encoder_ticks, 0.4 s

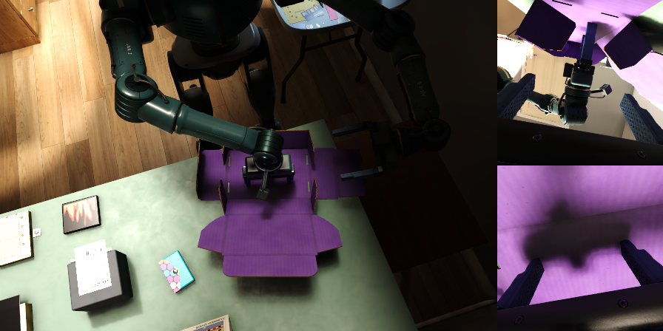R joints 100 3 -113 68 -72 73 -107, 515 13 318, 0 0 -100, -22 -98 0, 100. L joints 75 41 -74 53 -30 91 -95, 543 191 429, -20 -94 -29, 97 -22 4, 110. Torso joints 438. Base. Camera 854 -88 1259, -39 6 -92, 28 96 -6
3183,2086,762,2826,1228,2882,833,100,2900,2518,1210,2648,1712,3089,968,110,438,0,0,2048

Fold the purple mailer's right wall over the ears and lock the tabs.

3158,2037,772,2775,1225,2889,761,100,2818,2570,1243,2761,1822,2925,1122,110,437,0,0,2048
